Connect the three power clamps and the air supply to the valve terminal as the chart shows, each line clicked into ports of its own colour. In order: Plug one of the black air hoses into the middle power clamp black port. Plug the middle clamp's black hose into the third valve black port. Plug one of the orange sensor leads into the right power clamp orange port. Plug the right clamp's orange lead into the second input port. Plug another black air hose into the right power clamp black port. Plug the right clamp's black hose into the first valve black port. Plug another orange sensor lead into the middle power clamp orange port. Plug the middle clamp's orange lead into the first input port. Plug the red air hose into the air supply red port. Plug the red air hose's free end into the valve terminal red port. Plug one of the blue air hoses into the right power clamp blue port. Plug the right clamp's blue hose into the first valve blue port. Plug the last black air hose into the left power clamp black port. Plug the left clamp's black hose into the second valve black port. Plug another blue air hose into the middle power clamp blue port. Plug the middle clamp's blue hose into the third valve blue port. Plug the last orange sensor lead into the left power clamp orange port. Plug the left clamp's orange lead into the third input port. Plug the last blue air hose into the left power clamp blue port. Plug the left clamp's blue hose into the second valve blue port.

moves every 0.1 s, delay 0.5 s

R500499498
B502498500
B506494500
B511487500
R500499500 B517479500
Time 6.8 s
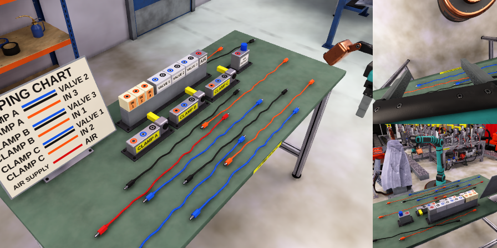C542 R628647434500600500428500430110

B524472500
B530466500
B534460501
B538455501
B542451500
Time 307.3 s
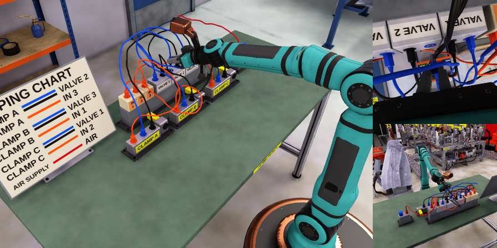C542 R480679549422541547448500414014

R501504499
hold
hold
hold
R501507499
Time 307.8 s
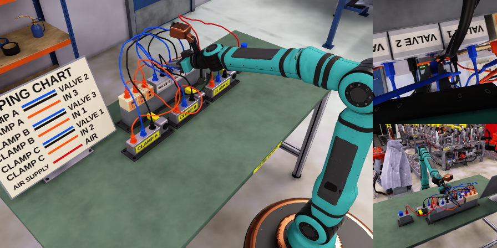C542 R479684549422541547448500414014

R502510498
R502514498
R501514498
R501511498
hold
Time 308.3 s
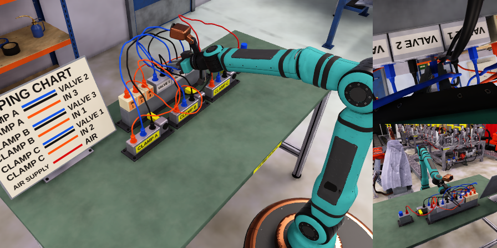C542 R479685549422541547448500415014

hold
hold
hold
R501502498
R501498498
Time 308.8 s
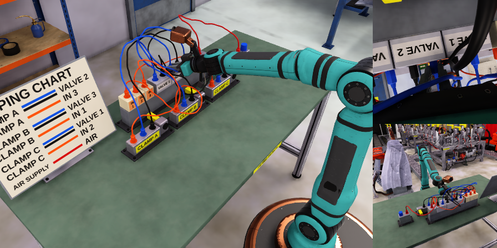C542 R479688549422540548448500415014

hold
R502497498
hold
R502497498
hold
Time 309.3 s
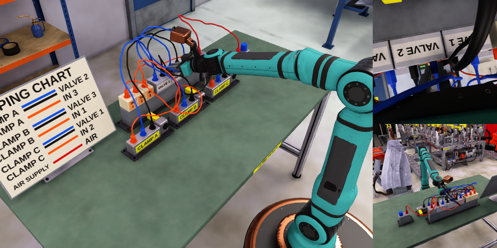C542 R479688549422540548448500415014

hold
R502497498500500500514
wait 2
R500500500
R502497499
R506491496
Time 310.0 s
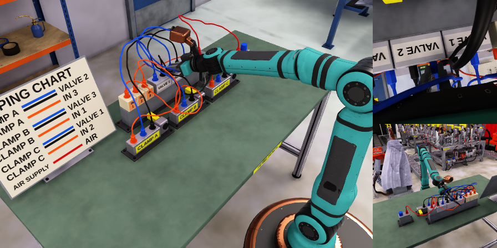C542 R479688549422541547448500415016

R513480491
R522467486500500499500
R530456481
R535449478499500498500
R536448476498500498500
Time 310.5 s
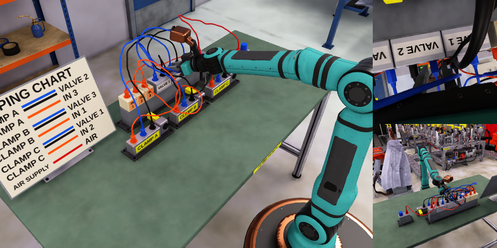C542 R480687549422541547448500415028

R537449473498500497500
R538455468498500496500
R539462460497500495500
R538471453497500495500
R537480447497500495500
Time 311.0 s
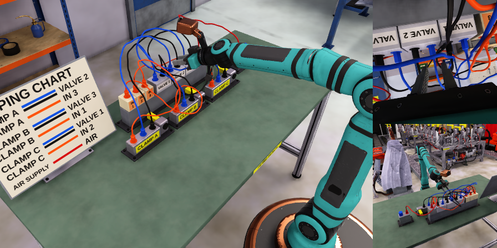C542 R489673542423542547448500414028

R536487443497500495500
R535492440497500495500
R534494440497500496500
R534496439497500496500
R534496440497500496500
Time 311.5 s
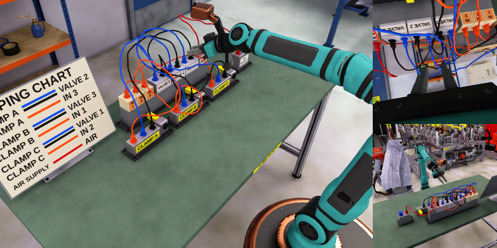C542 R504657528425548545448500414028

R534496439497500495500
R533496442497500495500
R531496446497499495500
R525497456
R518497468
